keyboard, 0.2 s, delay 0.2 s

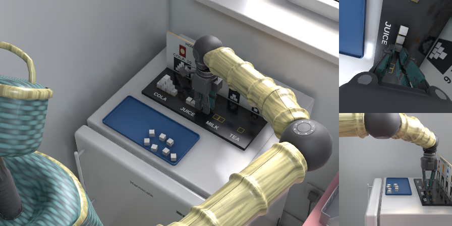R 108 1341 1185, 1 100 -1, 60 0 80, 16. Base. Camera 2236, 0 76 65, 100 0 0

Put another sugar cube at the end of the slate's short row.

> z15
